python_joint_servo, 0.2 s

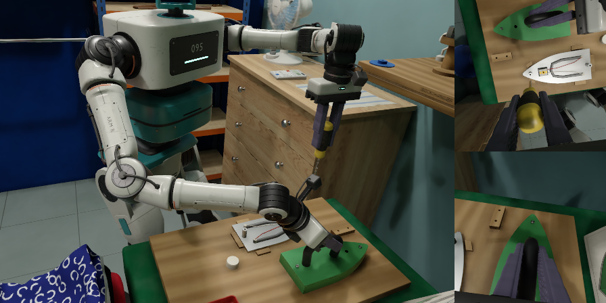R joints 47 24 -48 70 -105 51 -38, 639 -50 807, 39 64 -66, 86 -52 0, 21. L joints 95 15 -80 72 -89 103 26, 526 64 1002, 0 0 -100, -53 -85 0, 29. Torso joints 341. Base. Camera 762 -738 1395, -48 73 -49, 81 58 7
right.servo_j([0.821, 0.417, -0.840, 1.214, -1.838, 0.897, -0.670])
right.gripper.move(0.021)
left.servo_j([1.659, 0.259, -1.391, 1.265, -1.554, 1.789, 0.461])
left.gripper.move(0.029)
torso.move(0.341)
base.move(0.000, 0.000, 0.000)

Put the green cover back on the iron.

right.servo_j([0.827, 0.422, -0.840, 1.228, -1.840, 0.905, -0.656])
right.gripper.move(0.000)
left.servo_j([1.659, 0.259, -1.391, 1.267, -1.554, 1.789, 0.462])
left.gripper.move(0.000)
